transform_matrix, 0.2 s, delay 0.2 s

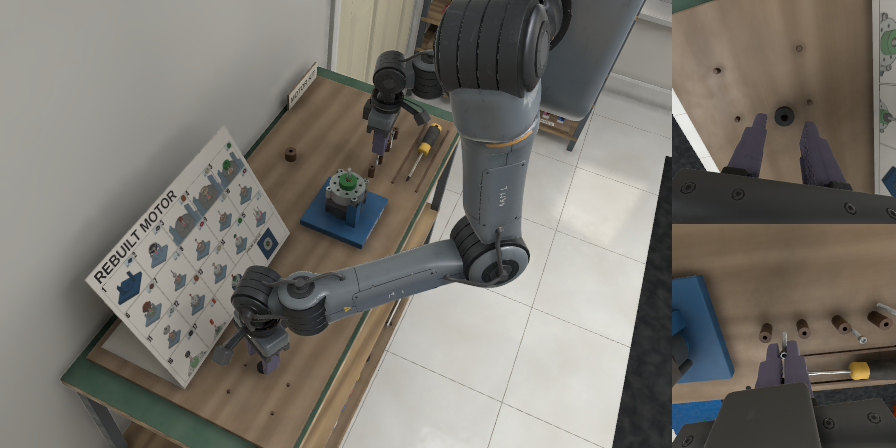R 273 -164 89, 0 0 -100, 8 -100 0, 8. L 252 408 58, 0 0 -100, 91 -41 0, 37. Base. Camera -37 849 1087, 23 -59 -78, -90 -44 6
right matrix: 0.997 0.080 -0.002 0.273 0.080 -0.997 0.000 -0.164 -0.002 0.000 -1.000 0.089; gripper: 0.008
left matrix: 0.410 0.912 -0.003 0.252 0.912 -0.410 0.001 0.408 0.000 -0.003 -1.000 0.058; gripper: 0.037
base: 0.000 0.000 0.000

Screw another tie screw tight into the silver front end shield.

right matrix: 0.922 0.387 -0.002 0.287 0.387 -0.922 0.000 -0.135 -0.001 -0.001 -1.000 0.133; gripper: 0.005
